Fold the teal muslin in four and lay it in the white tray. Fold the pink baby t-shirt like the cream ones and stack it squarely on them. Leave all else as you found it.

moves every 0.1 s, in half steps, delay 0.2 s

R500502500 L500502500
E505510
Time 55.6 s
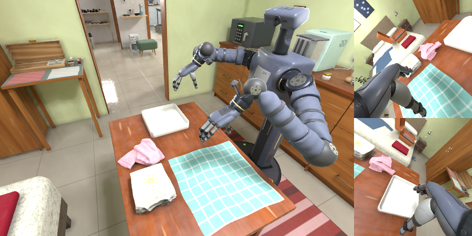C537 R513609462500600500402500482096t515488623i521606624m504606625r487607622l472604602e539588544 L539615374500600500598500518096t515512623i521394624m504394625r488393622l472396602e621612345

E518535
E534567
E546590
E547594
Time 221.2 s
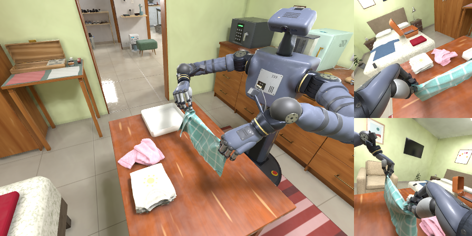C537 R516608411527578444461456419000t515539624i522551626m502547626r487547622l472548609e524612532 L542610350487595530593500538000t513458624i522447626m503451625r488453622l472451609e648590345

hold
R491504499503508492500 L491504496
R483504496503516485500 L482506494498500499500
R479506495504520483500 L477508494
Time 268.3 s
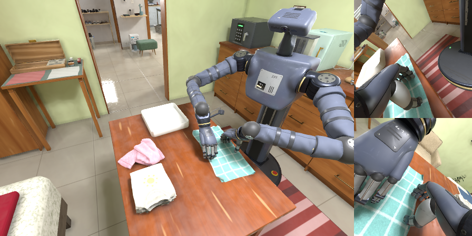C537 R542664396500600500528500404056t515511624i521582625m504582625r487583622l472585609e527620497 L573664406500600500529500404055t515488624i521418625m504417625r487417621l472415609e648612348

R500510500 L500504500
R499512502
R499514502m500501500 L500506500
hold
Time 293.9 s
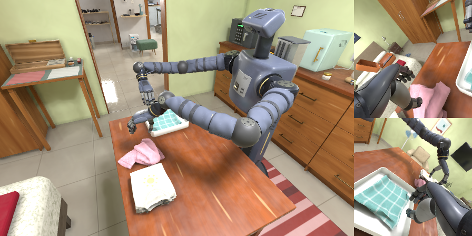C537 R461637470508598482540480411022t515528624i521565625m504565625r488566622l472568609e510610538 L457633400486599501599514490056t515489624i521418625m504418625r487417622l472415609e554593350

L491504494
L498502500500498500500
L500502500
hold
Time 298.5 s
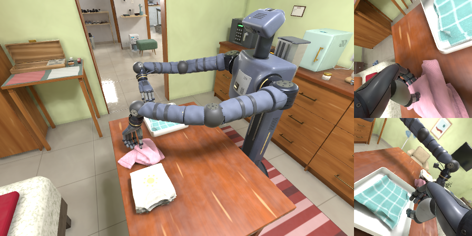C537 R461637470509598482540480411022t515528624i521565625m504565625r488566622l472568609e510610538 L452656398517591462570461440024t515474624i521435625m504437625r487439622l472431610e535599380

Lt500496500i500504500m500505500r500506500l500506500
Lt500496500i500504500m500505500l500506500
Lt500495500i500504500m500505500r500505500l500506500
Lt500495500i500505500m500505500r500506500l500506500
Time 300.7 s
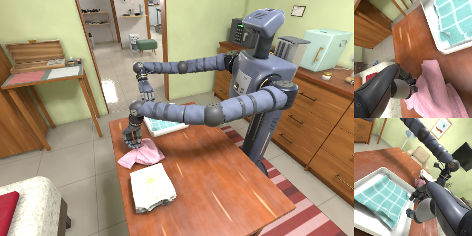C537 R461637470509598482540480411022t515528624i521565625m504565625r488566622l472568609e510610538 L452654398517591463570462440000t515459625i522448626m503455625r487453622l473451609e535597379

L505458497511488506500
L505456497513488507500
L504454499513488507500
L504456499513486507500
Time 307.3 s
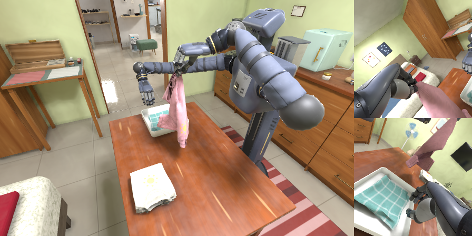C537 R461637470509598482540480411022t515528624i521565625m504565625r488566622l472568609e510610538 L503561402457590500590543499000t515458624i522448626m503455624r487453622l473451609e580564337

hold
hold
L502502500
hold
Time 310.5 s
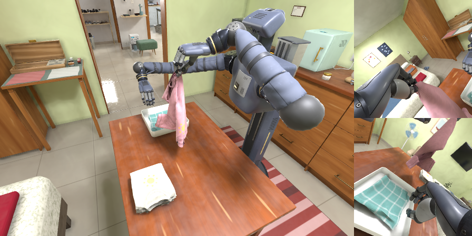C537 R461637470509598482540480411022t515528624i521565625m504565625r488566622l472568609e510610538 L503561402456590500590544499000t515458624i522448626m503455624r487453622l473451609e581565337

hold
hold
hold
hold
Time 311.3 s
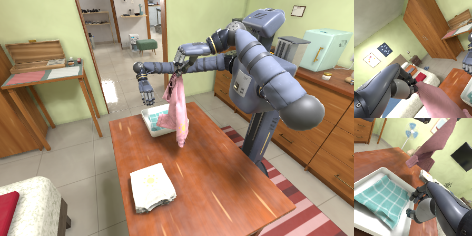C537 R461637470509598482540480411022t515528624i521565625m504565625r488566622l472568609e510610538 L503561402456590500590544499000t515458624i522448626m503455624r487453622l473451609e581565337

hold
hold
hold
hold
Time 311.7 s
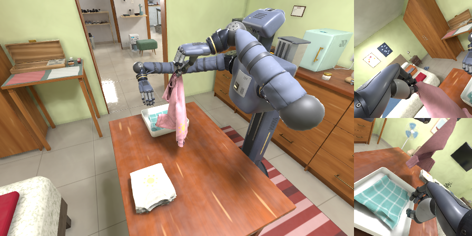C537 R461637470509598482540480411022t515528624i521565625m504565625r488566622l472568609e510610538 L503561402456590500590544499000t515458624i522448626m503455624r487453622l473451609e581565337

hold
hold
hold
hold
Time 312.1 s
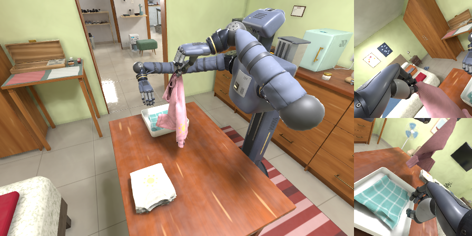C537 R461637470509598482540480411022t515528624i521565625m504565625r488566622l472568609e510610538 L503561402456590500590544499000t515458624i522448626m503455624r487453622l473451609e581565337

hold
hold
hold
hold
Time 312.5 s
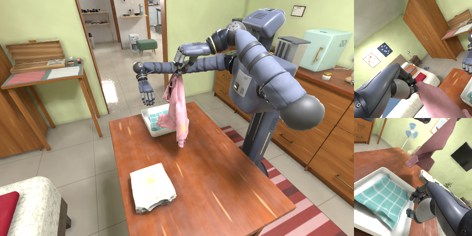C537 R461637470509598482540480411022t515528624i521565625m504565625r488566622l472568609e510610538 L503561402456590500590544499000t515458624i522448626m503455624r487453622l473451609e581565337

hold
hold
hold
hold
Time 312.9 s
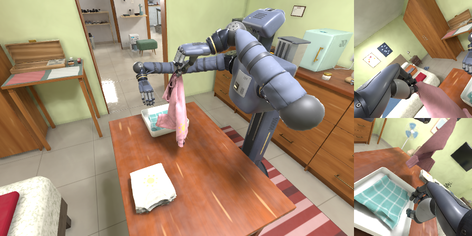C537 R461637470509598482540480411022t515528624i521565625m504565625r488566622l472568609e510610538 L503561402456590500590544499000t515458624i522448626m503455624r487453622l473451609e581565337

R502498500500502500500t500493500i500507500m500507500r500507499l500507500 L500502500500504500500
R504492499498504500500t500485500i500515500m500515500r500514500l500515500 L502502500500508500500
R506486499496504499500t500484500i500516500m500515500r500512500l501513500 L502502498500512500500
R508482500496506499500i500510500m500510500r500510500l501508500 L504502499500516500500
R509478498496506499500l500505500 L505502497502520500500
R509476496494508499500 L504500499502522500500
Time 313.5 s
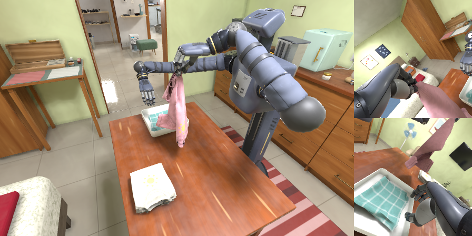C537 R462635469508598480538478410051t515514624i521580625m504580625r488579622l473581609e511610540 L503561402457590503590544493000t515458624i522448626m503455624r487453622l473451609e582567335

R511474496494508499500m500501500 L503500496500522500500
R513476497495508497500 L502502498500524500500
R513476497495506497500 L504502499502524500500
R513474497494506499500 L504502499502522500500
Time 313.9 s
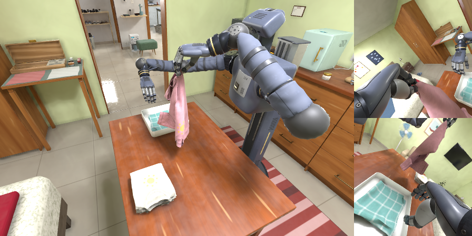C537 R465629468508597476532475409056t515511624i521582625m504582625r488583622l472585609e512610544 L504561402458590510587544479000t515458624i522448626m503455624r487453622l473451609e585571333

R513474497494508499500 L505502497500522500500
R513474497494508499500 L502504498500524500500
R513474497494508499500 L502502498500524500500
R513474495494508499500 L502502498500522500500
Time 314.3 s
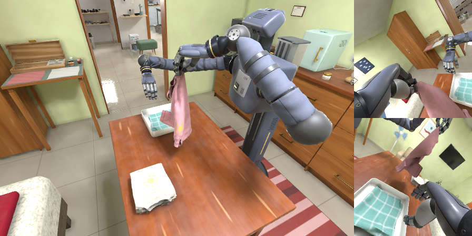C537 R467623468508596472527471408056t515511624i521582625m504582625r488583622l472585609e513610547 L505561402460590517583544464000t515458624i522448626m503455624r487453622l473451609e586574332

R516476493495508497500 L502502498502522500500e502502498
R515474495495508497500 L504502499502524500500
R515472495492506498500 L504500499500524500500
R515472495492506500500 L504502499498522500500
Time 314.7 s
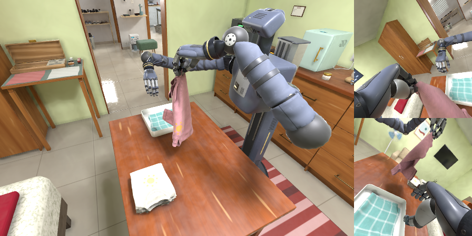C537 R470617466508594468521467408056t515511624i521582625m504582625r488583622l472585609e514610550 L505561402463590524575544451000t514458624i522448626m503455625r487453622l473451609e587576331

R515474495492508498500 L502504498498522498500
R515474495492508498500e507490518 L502502498498522498500
R516474493492508498500 L502502500498524500500
R518474492492508500500 L502502500498524500500
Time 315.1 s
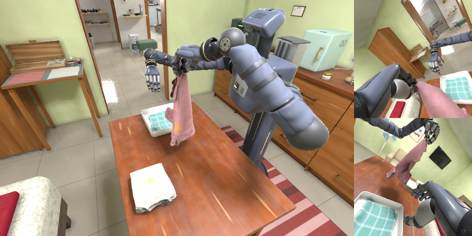C537 R473611465506592462516462409056t515511624i521582625m504582625r488583622l472585609e516610553 L506561401468590529566543439000t514458624i522448626m503455625r487453622l473451609e585578331

R518474492492508500500 L502502498498522498500
R518474492492506498500 L502502498498522498500
R518474493492506498500 L504502501498522498500
R520474494492508498500 L502502498498524500500
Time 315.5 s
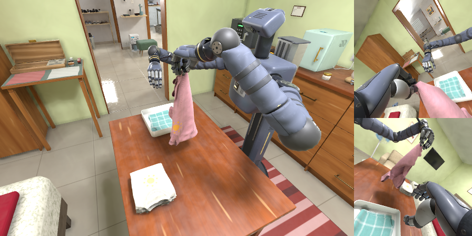C537 R477605463504590457510456411056t515511624i521582625m504582625r488583622l472585609e517609556 L507561401475591533555542428000t514458624i522448626m503455625r487453622l473451609e581579333

R520472492492508498500 L502502498498524500500
R520472490492508498500 L502502500498522498500
R518476492494506501500 L504502501498520498500
R515480495494504501500 L502502500500516500500
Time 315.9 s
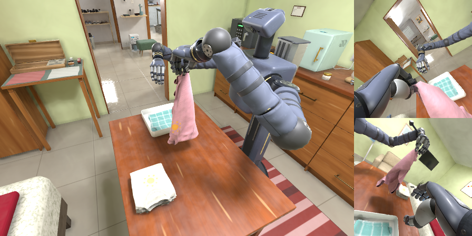C537 R481598461503587451505451413056t515511624i521582625m504582625r488583622l472585609e519609559 L508561401481592535542540419000t514458624i522448626m503455625r487453622l473451609e576580335

R511486496494504499500 L502502500500512500500
R509492496 L502502500498508498500
hold
L500502500500502500500
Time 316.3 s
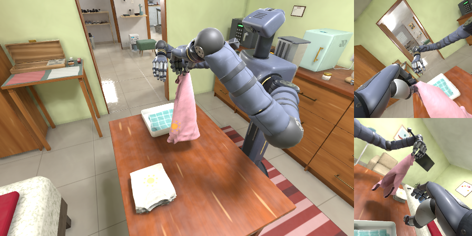C537 R484594460501585448502448415056t515511624i521582625m504582625r488583622l472585609e519608560 L508561401486592537533540414000t514458624i522448626m503455625r487453622l473451609e573580336

hold
hold
hold
hold
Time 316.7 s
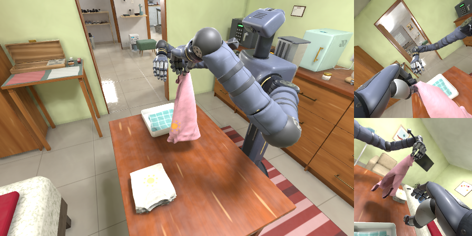C537 R484594460501585448502448415056t515511624i521582625m504582625r488583622l472585609e519608560 L508561401486592537532539414000t514458624i522448626m503455625r487453622l473451609e573580336

hold
hold
hold
hold
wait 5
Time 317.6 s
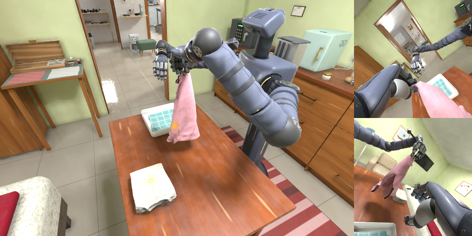C537 R484594460501585448502448415056t515511624i521582625m504582625r488583622l472585609e519608560 L508561401486592537532539414000t514458624i522448626m503455625r487453622l473451609e573580336

hold
hold
R502502500499504496500
R504506501498506491500
R506510501497508487500
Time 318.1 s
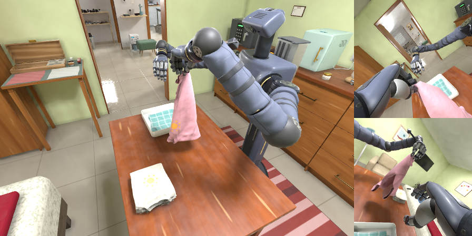C537 R484594460501585448501448415056t515511624i521582625m504582625r488583622l472585609e519608560 L508561401486592537532539414000t514458624i522448626m503455625r487453622l473451609e573580336

R506512501495510483500
R506512501496512479500e509498514
R508516500495512476500e511498517
R508516500495512476500
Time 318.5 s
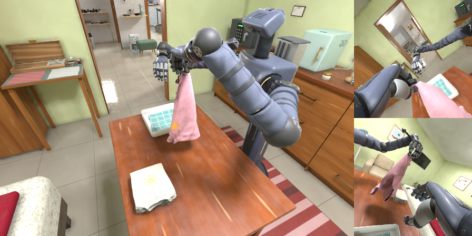C537 R486595460507583445490446416056t515511624i521582625m504582625r488583622l472585609e521610563 L508561401486592537532539414000t514458624i522448626m503455625r487453622l473451609e573580336

R507516497495514476500
R507514497495514476500
R509516498495514476500
R509518496495514476500
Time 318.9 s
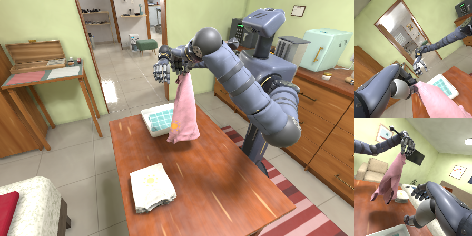C537 R487598459516579441472446420056t515511624i521582625m504582625r488583622l472585609e524611566 L508561401486592537532539414000t514458624i522448626m503455625r487453622l473451609e573580336

R508518493495514476500
R508518493495514476500
R508516493493514476500
R508518493493512476500
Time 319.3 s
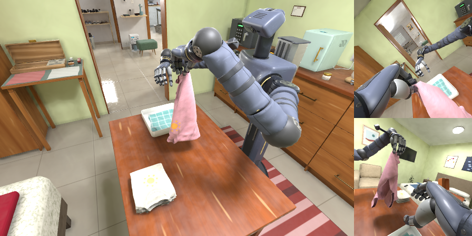C537 R489601458523574436455450426056t515511624i521582625m504582625r488583622l472585609e526612569 L508561401486592537532539414000t514458624i522448626m503455625r487453622l473451609e573580336

R508518493495512476500
R508518491495514476500
R508518491495514476500
R508518489495514476500
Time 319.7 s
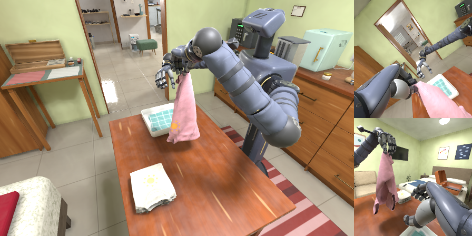C537 R491604456529566431440456433056t515511624i521582625m504582625r488583622l472585609e529613571 L508561401486592537532539414000t514458624i522448626m503455625r487453622l473451609e573580336

R508518489495514476500
R508518489495514476500
R508518489495514476500e503488507
R508518489495512476500e501488506
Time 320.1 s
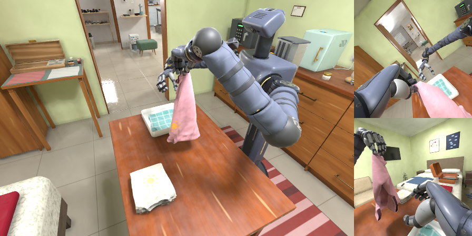C537 R493607454533558425426466442056t515511624i521582625m504582625r488583622l472585609e530613572 L508561401486592537532539414000t514458624i522448626m503455625r487453622l473451609e573580336

R508518489495512476500 Le500490502
R507520487495514476500
R508518483495514476500
R508520479495514476500
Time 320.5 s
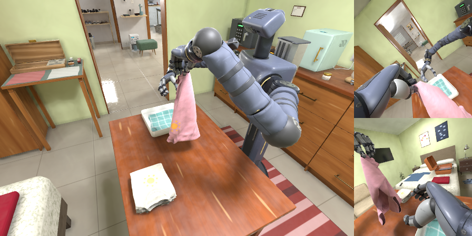C537 R495610451535548420416478450056t515511624i521582625m504582625r488583622l472585609e530612573 L508561401486592537532539414000t514458624i522448626m503455625r487453622l473451609e573579336

R509520477495514476500
R510522473495514476500
R510520470495514476500
R509520465495514476500
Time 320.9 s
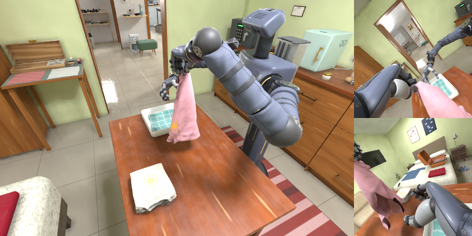C537 R497614446534539415409492460056t515511624i521582625m504582625r488583622l472585609e529614571 L508561401486592537532539414000t514458624i522448626m503455625r487453622l473451609e573579336

R510520463495514474500
R512520462495514476500
R514520460494512478500
R516518454497508487500
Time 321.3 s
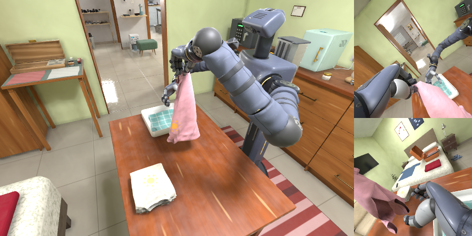C537 R499617439531530410405507469056t515511624i521582625m504582625r488583622l472585609e528624564 L508561401486592537532539414000t514458624i522448626m503455625r487453622l473451609e573579336

R515518450
R514516452
R513514456e486516458
R511510466
